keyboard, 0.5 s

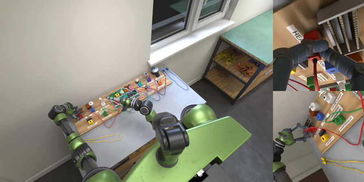R -156 969 633, -69 63 36, 64 76 -11, 126, tips 0 -75 146, 12 74 146, -12 74 146. L -469 1141 649, 33 94 13, -9 -11 99, 0, tips 0 9 143, 12 5 139, -12 -19 147. Base. Camera 1995, -1 79 61, 100 2 0

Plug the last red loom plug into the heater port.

L> z23 thumb 0 10 3 index 0 -23 7 middle 0 -1 0
